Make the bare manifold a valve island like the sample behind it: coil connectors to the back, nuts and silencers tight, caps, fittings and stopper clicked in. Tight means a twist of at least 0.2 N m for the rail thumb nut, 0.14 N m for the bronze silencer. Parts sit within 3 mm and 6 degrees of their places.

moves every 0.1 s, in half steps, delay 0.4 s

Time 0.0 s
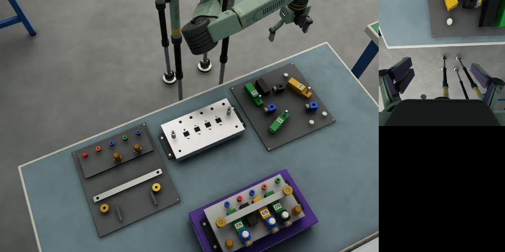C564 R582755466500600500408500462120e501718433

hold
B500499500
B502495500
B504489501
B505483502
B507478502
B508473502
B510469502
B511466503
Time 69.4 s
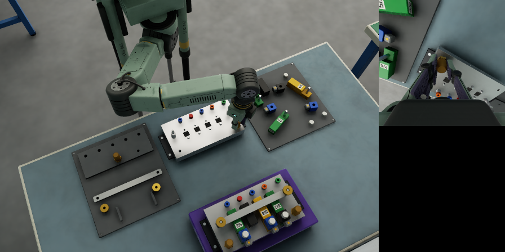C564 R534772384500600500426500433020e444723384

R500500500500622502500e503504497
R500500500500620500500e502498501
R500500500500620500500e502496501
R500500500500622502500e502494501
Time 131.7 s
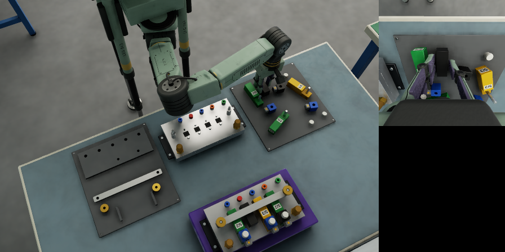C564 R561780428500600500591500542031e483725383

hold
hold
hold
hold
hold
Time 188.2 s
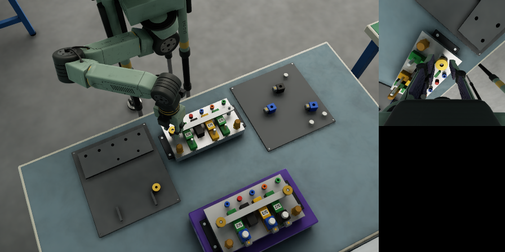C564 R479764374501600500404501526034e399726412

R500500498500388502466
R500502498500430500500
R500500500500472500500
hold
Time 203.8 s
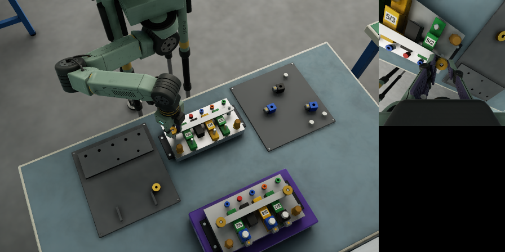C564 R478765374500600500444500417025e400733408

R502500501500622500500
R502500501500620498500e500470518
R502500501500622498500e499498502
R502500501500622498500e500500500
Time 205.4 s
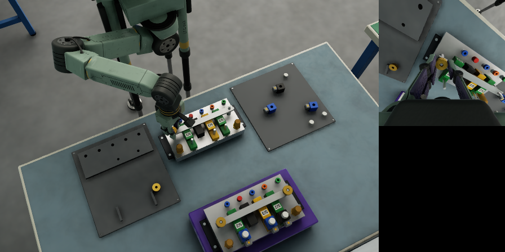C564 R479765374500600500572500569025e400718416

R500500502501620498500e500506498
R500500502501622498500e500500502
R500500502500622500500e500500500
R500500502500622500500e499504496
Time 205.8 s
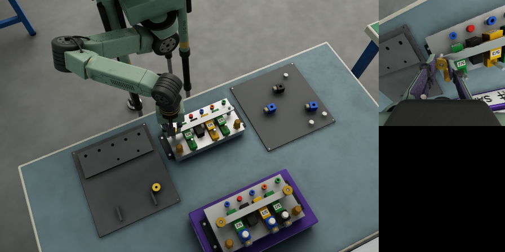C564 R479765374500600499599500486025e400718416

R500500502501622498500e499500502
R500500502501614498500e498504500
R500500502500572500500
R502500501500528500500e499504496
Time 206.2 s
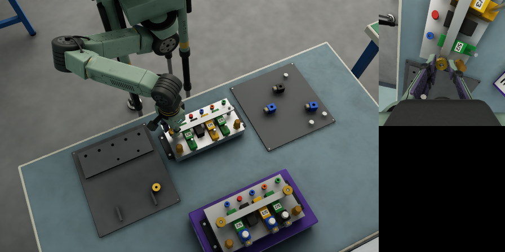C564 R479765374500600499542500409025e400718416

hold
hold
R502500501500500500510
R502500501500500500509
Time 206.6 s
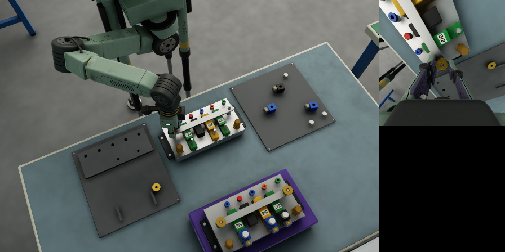C564 R478765374500600500489500401025e400718416

hold
hold
R498500500500492500500
R500500500500452500500
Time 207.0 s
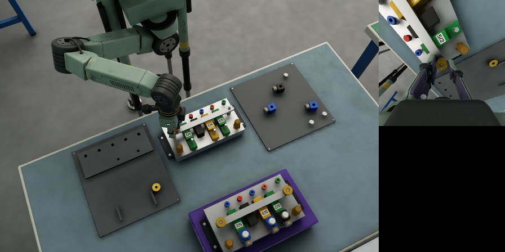C564 R479765374500600500488500401027e400718416

R500500500500408500500
R502500500500386500500
R500502500500382500500e502530483
R500500502500380500500e502500500
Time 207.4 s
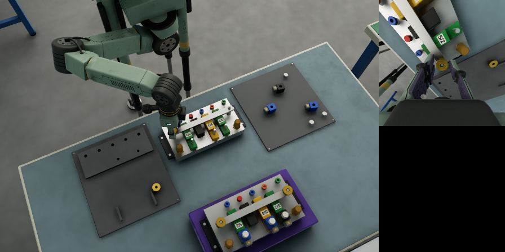C564 R479765374500600499494499400034e399720415

R500500500500382500500e498502500
R500500500500384500500e501502498
R500502500498380500500e500496502
R500500502498382500500e500500500
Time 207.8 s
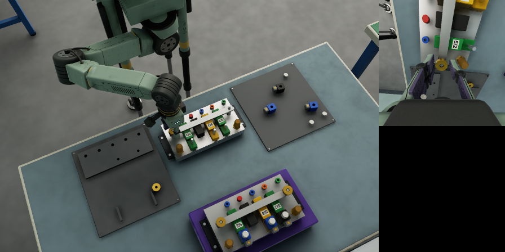C564 R479765374501600500570499429034e399726412

R500498502500382500500e500500500
R500500500500382500500e500498502
R498500500500384500500e500502500
R498500500500382500500e500500500
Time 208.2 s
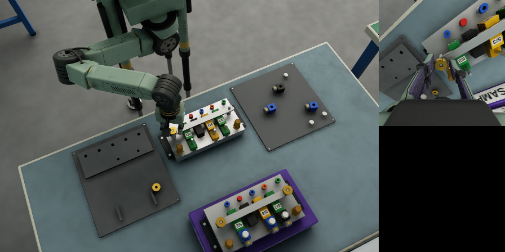C564 R479765374500600500600500507034e399727411

R500500500500380500500e500500500
R500500500498380500500e500500500
R500500500498382500500e499492504
R498500500500384500500e500500500
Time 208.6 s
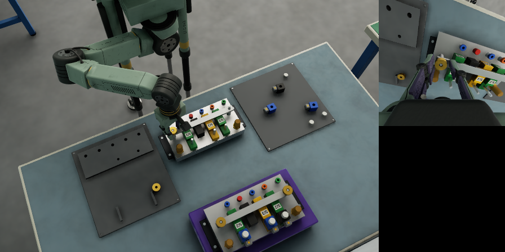C564 R479765374501600500559500581034e399727411

R498500500500380500500e500502500
R500500500500382500500e500496502
R500500500500390500466e501502498
R500500500500432500500
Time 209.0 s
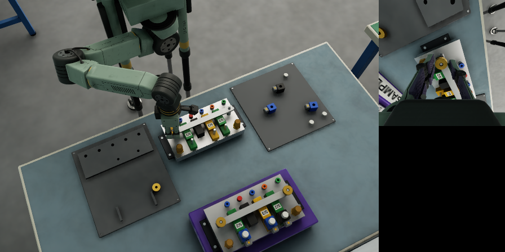C564 R479765374500600499475501597034e399726412

hold
hold
hold
hold
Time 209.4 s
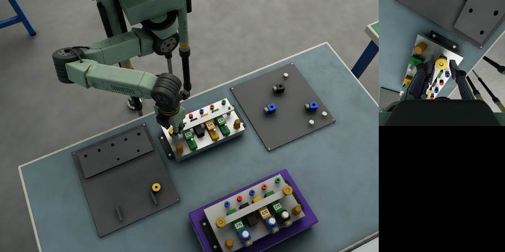C564 R479765374501600500413501549033e399727411

hold
hold
hold
hold
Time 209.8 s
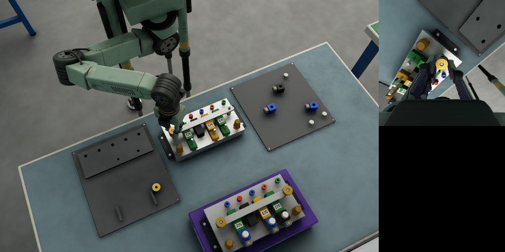C564 R479765374501600500411501545025e399728411

R500502500
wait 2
R500502500500548500500
R500502500500598500500
R500502500500620500500e503438536
R498502500500620500500e503462522
R499502502500620500500e502488508
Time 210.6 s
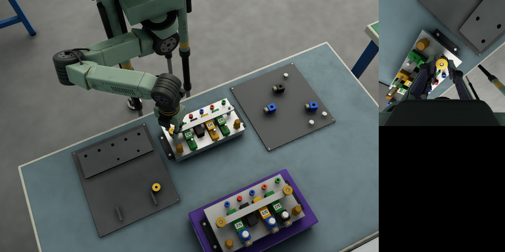C564 R479765374501600500417501556025e399726412

R499502502502618500500e501494504
R499502502502620500500e500500500
R499502502502620500500e499506496
R499502504502620500500e500500500
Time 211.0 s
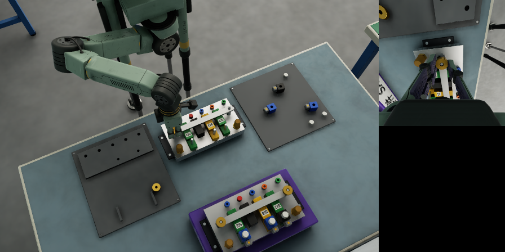C564 R479765374501600499502501600025e399718416

R499502504502620500500e500500500
R499502504502622500500e501506496
R501502504504622499500e501502498
R501502504504620499500e500496502
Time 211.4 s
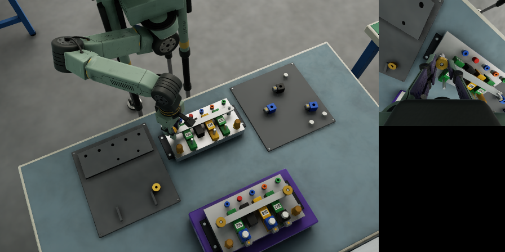C564 R479765374501600499571501571025e399718416

R501502504501622498500e500504498
R501502504502622500500e498506499
R502502501502618500500e500500500
R500502502502572500500
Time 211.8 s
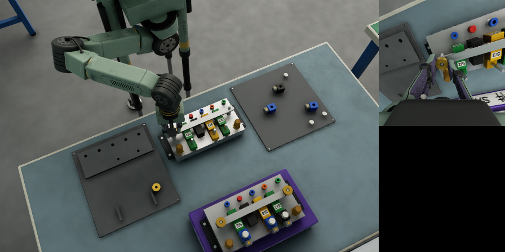C564 R478765374500600499600500490025e400718416

R500500502500530500500
R503500503
hold
R503500503501508498500
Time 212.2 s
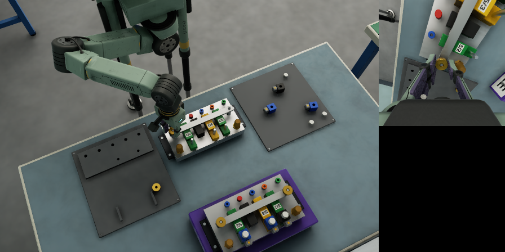C564 R478765374500600499567499426025e400718417

R503500503501538498500e498512492
R503500503501566498500e499510494
R504500501502552500500
hold
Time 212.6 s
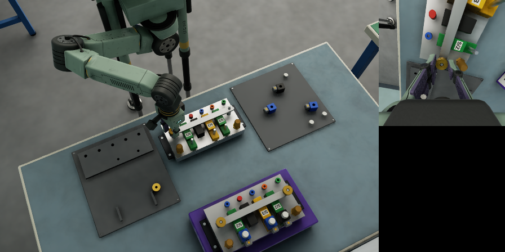C564 R478765374500600499561499421025e400717417

R500500502
hold
R500500502500502500510
R500500502500502500509
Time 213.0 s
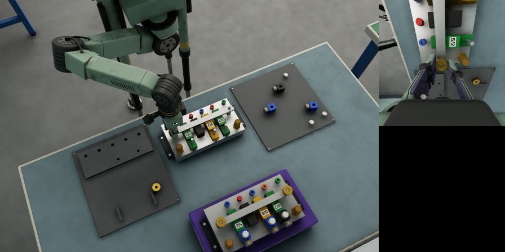C564 R479765374500600500537500407025e400717416

hold
hold
hold
hold
R500486500
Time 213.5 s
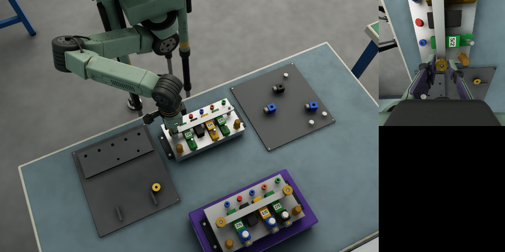C564 R479765374500600500536500407033e400717416

R500470500
R500454500e503508489
R500446498500494500505e505518480
R496456484500468500500e508520475
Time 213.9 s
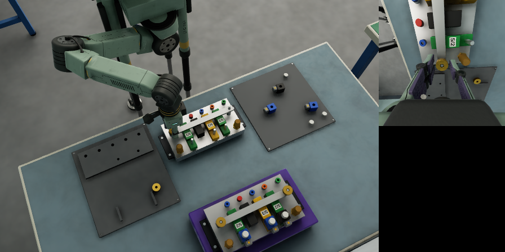C564 R479764374500600500536500407034e400717417

R491470471500438500500e509526471
R488484458500416500500e509516477
R485494448500406500500e510508483
R484500442498400500500e511502487
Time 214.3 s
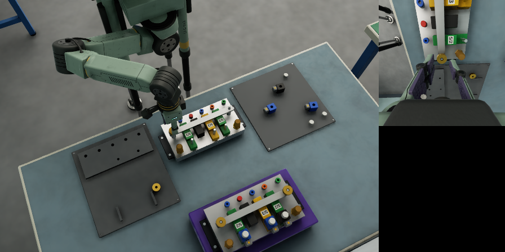C564 R478754373500600500545500411039e401719413

R484508442498400500500e512500489
R484510444498400500500e513504485
R484512444498396500500e511506485
R484516444498398500500e511508485
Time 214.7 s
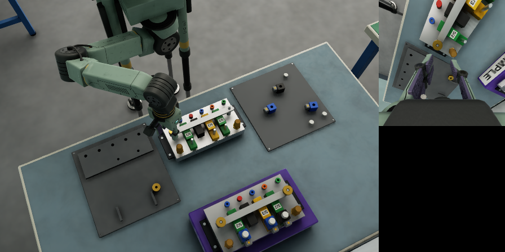C564 R475753361501600500594499466039e404722409

R485520446498400500500e511504487
R485526448498400500500e509510486
R486528450498400500500e508522482
R486532452498398500500e509514486
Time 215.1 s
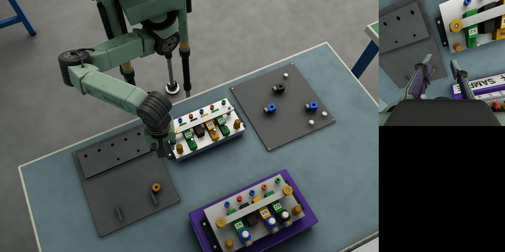C564 R472755351500600500595499531039e406723406

R487538456498400500500e507514488
R489540462498400500500e505522486
R490546467498402500500e502516491
R491548473498404500500e499518494
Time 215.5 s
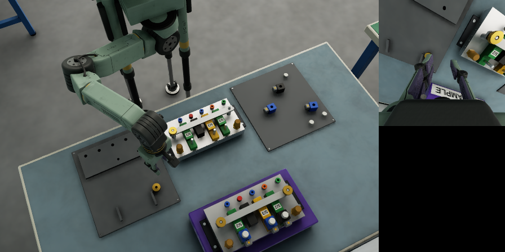C564 R469761340500600500549499587039e409726402

R495546481498410500500e498526492
R497542488500426500500
R499532494500446500500
R500520498498470500500
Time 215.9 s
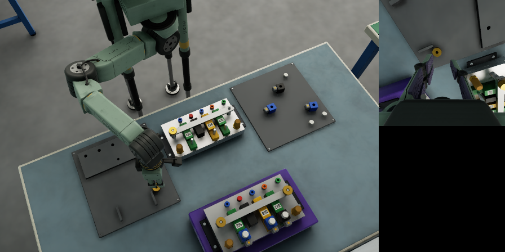C564 R467770332500600500479500598039e409730400

R500512500
R500504500500500500500
hold
R500500500
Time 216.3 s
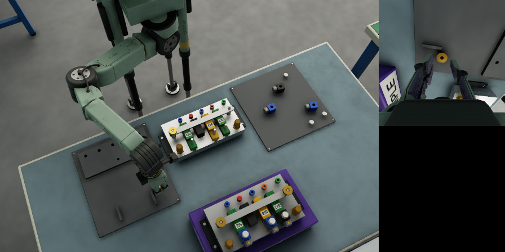C564 R466777331500600500441500581039e409735398

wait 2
R500510500
R500520502
R498524500
R500522500
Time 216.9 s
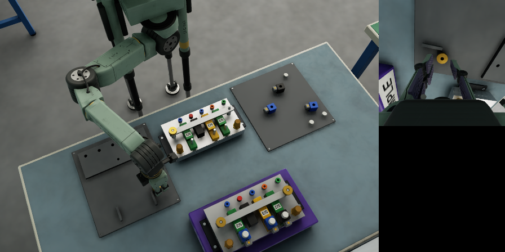C564 R466778331500600500441500581039e409735399

R500514500
R500508500
hold
hold
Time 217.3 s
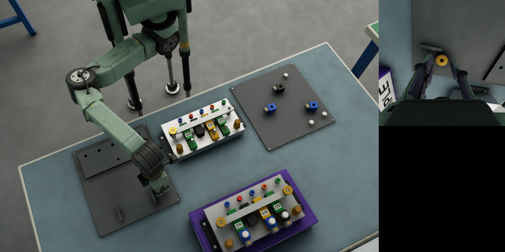C564 R466782331500600500441500581039e408737399

R500500500500500500461
hold
hold
hold
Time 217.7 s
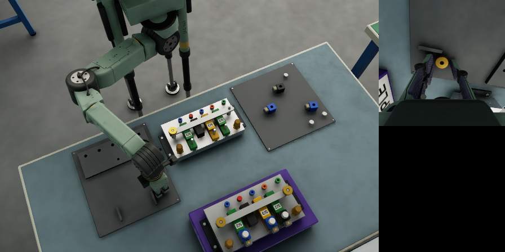C564 R466784331500600500441500581039e408738399

hold
hold
hold
hold
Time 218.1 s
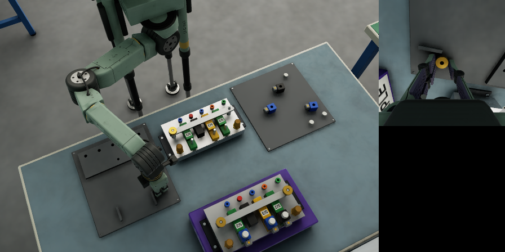C564 R466784331500600500441500581026e408738399

R500486500
R500470500
R500452502
R503440503500496500500
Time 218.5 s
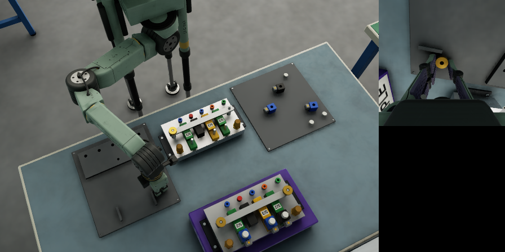C564 R466784331500600500441500581026e408738399

R514432517500472500500e512456505
R533430535500446500500e513446509
R553434559500428502500e512456507
R568448576502420500500e511478502
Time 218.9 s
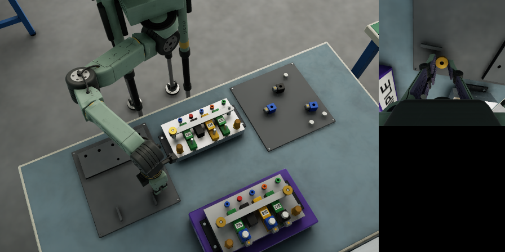C564 R466776331500600500441501580026e409733399

R578462584502414500500
R581472589502414500500
R584482593502412500500
R584490593502414500500e525488486
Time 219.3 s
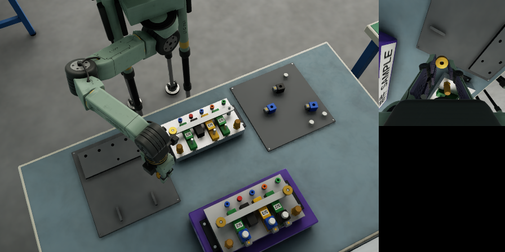C564 R475762340500600499413500550026e411725400

R584496593502414500500e530476489
R585498595502414500500e540490478
R587500594502412500500e551506465
R584502593502414500500
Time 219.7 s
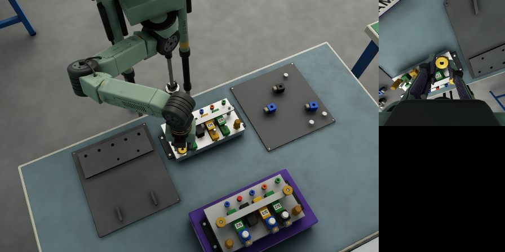C564 R494756362500600499402500480026e416723398

R584504591502416500500
R578506586502418500500
R561512565501436498500
R539518544501456498500
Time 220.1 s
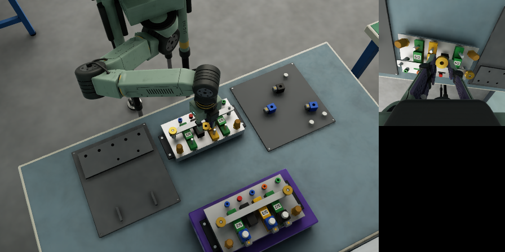C564 R510756379500600500428499431026e426722391

R520516522500478500500
R506512507500492500500
hold
R500502498
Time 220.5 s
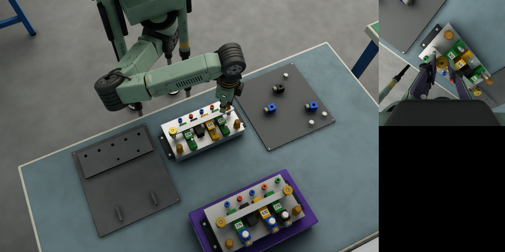C564 R524758395500600500473500404025e440726384

hold
hold
hold
hold
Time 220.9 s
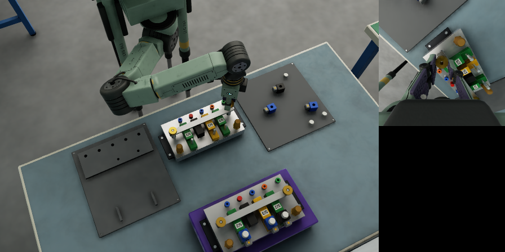C564 R526760397500600500480500402025e441727384

hold
R500504500
R500508500
R500510500e496500501
R500512500e497496503
R500514502e496504499
R500518502
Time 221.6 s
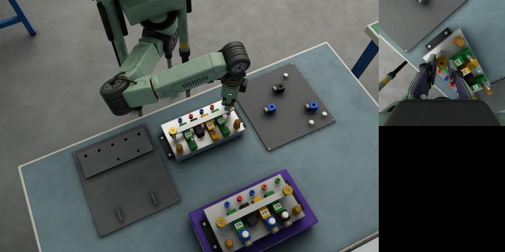C564 R526761397500600500480500402025e441727384

R500512500
hold
hold
R500502502500548500500
